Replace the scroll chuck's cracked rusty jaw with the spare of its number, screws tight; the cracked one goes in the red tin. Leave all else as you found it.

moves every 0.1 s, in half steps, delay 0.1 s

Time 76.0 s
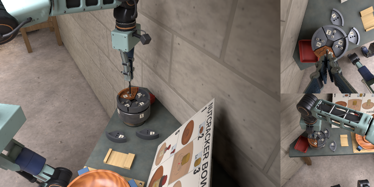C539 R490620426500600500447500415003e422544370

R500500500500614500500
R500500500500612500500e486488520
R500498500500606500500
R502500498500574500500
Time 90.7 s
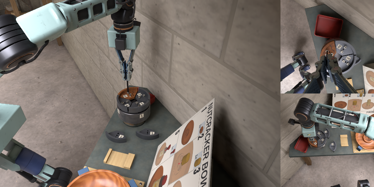C539 R488622430500600499599500486003e431555363

R502502502500384500500e521532487
R500500502500384500500
R502500502502382500500e518532491
R500502502502384500500
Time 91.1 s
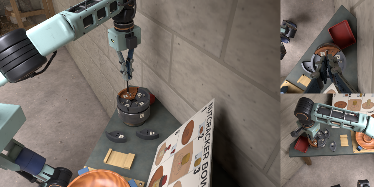C539 R488622430500600500573500568003e435561361

R500502502500382500500e517532495
R500500502500382500500
R500500502500382502500e516530499
R500500502500392500500
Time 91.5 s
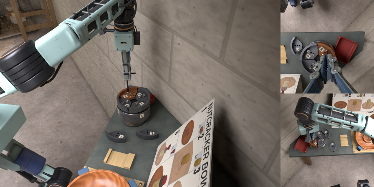C539 R488622430500600500493500600003e438567359

R500492500500438500500
R500486500502494500500
R500488500500552500500e493488503
R500496498500594500500e491482503
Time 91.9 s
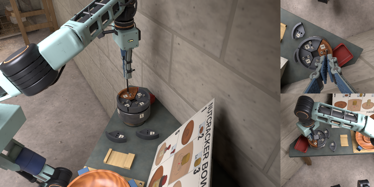C539 R488620430500600500472500596003e439569360

R500500498500612500500
R498498498500612500500e486474501
R498498500500616500500
R500500500502614500500
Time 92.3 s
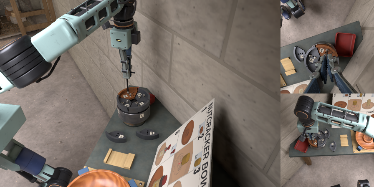C539 R488620430500600500554500584003e436563360

R500500500502614500500e485474505
R498500498500612502500
R498500500500614502500e484474509
R498498502500614500500
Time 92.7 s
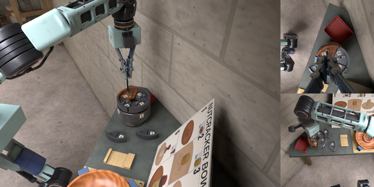C539 R488620430500600500599500514003e432557362

R498500500500614500500e482472509
R500500500500614500500
R500500500500614500500e481476513
R500498502500614500500
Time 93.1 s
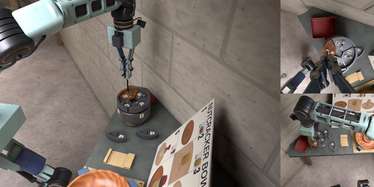C539 R488620430500600500574500433003e428551365

R500500502500612500500
R500500502502614500500e479474516
R500500500502614500500
R500498500500614500500e482480519
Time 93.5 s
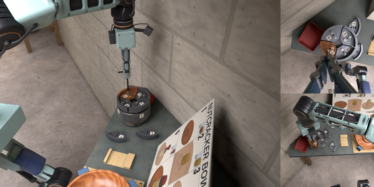C539 R488620430500600501498500400003e424546369

R500498502500614500500
R500500500500614500500
R500500500500612500500e484484521
R500498502500614500500
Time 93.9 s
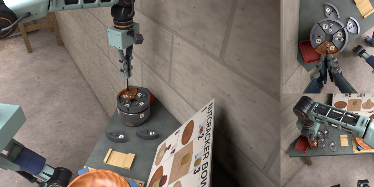C539 R488620430500600500429500429003e421542373

R502500500500614500500
R502500500500608500500e488488520
R502500500500574500500
R500502500500538500500
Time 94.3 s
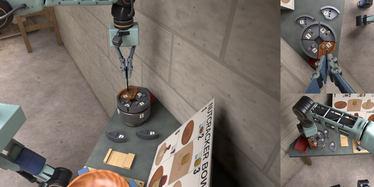C539 R488620430500600500400500506003e417539379

R500504500500514500500
R500504500
R500508500
R500510500500500500500
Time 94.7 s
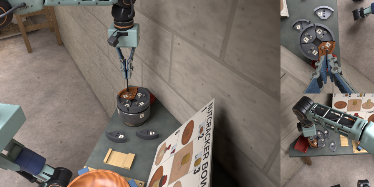C539 R488621430500600500401500512003e417539379

R500508498
hold
hold
R500502500500452500500
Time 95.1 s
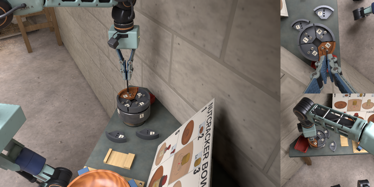C539 R488622430500600500401500513003e417539379

R498502500500402500500e514512478
R498502500500384500500
R498502500500382500500
R500502500500382500500e519520473
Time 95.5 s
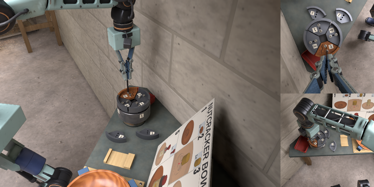C539 R488622430500600500416500446003e419541376

R500502500500384500500
R500502498500384500500e521524473
R500502500500382500500
R502502498500384500500
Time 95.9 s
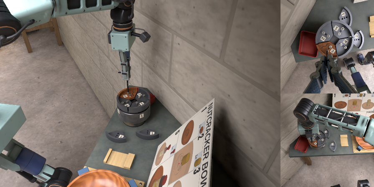C539 R487622430501600500499500400003e424546369

R502502500500382500500e525528476
R502502500500384500500
R502502500502384500500
R502502500502384500500e522532480
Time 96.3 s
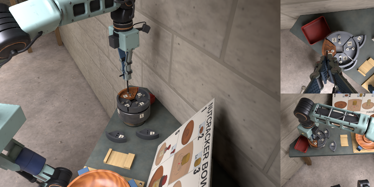C539 R488622430500600499569499428003e427550366

R502502500500382500500
R502502500500382500500e521534483
R502502500502382500500
R502502500502382500500
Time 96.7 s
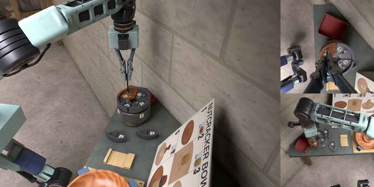C539 R488622429500600500598500520003e433558361

R500502502500384500500e520532489
R500502502500382500500
R500502502500382500500
R500502502500384500500e517532495
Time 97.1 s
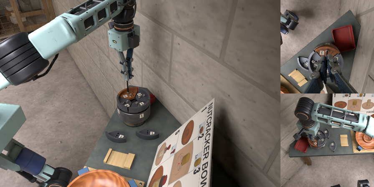C539 R488622430500600500556500583003e436563360

R500502502500382500500
R500502502500384502500e516532499
R500500502500394502500
R500494500500440502500
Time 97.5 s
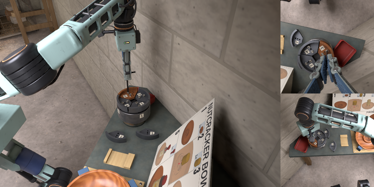C539 R488622430501600500472500596003e439569359

R500486500500494500500
R498486500500550500500e494486501
R498494500500594500500e492482501
R500502498500610500500
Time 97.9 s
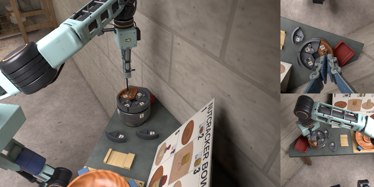C539 R488620430500600500482500598003e439569360

R500500498500614500500
R500498500502612500500e485476503
R500500500502614500500
R498500498500614500500e485474505
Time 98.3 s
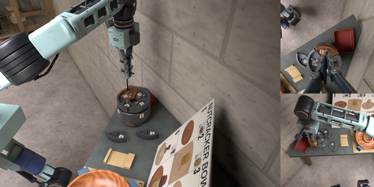C539 R488620430500600500562500578003e436563360

R498498500500614500500
R498500500500614500500e484472509
R498500500502616502500
R498500502502614500500e482474511
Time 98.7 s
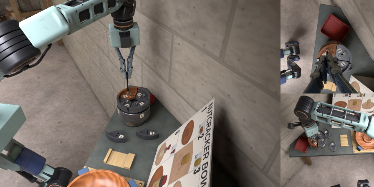C539 R488620430500600500600500492003e431556362

R500498502500614500500
R500500500500612500500
R500498500500614500500e483474515
R500500502500614500500
